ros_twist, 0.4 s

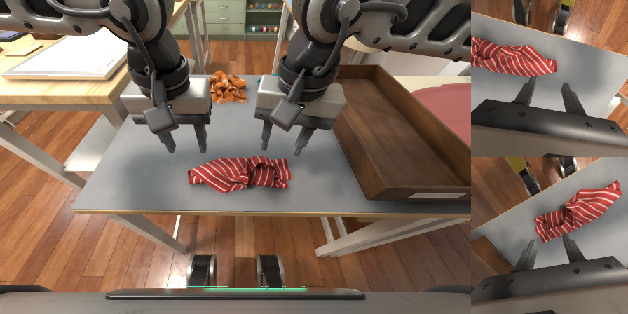R 327 -87 109, 0 1 -100, 23 97 1, 50. L 327 94 110, 1 0 -100, 0 100 0, 50. Base. Head 0 53. Camera 114 0 353, 61 0 -80, 0 -100 0

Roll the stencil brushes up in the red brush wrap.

right_twist: {linear: {x: 0.003, y: 0.001, z: 0.001}, angular: {x: -0.01, y: 0.00, z: 0.12}}
right_gripper: {position: 0.050}
left_twist: {linear: {x: 0.000, y: 0.000, z: 0.000}, angular: {x: 0.00, y: 0.00, z: 0.00}}
left_gripper: {position: 0.050}
cmd_vel: {linear: {x: 0.000, y: 0.000}, angular: {z: 0.000}}
head: {pan: 0.00, tilt: 0.00}
